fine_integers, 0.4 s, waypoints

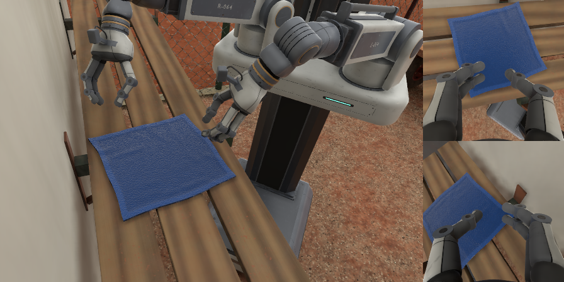R 544 -370 1045, 62 22 -76, 20 -97 -12, 33, tips 0 -28 144, 12 22 145, -12 22 145. L 498 -136 1031, 28 -50 -82, -84 -54 5, 34, tips 0 29 145, 12 -22 146, -12 -22 146. Camera 974 38 1441, -70 -25 -67, -41 91 9
54443,-37012,104515,-27772,-2290,-10042,3302,0,-2765,14411,1151,2246,14511,-1151,2246,14511,49799,-13638,103085,23958,-12870,7211,3395,0,2859,14497,1151,-2246,14599,-1152,-2246,14599

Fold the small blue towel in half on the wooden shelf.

55448,-38222,97925,-25604,-8236,-12694,3925,0,-2865,14511,1152,2846,14611,-1152,2846,14611,41714,-23933,97700,22032,-17335,6855,3485,0,2659,14597,1151,-2546,14699,-1152,-2546,14699
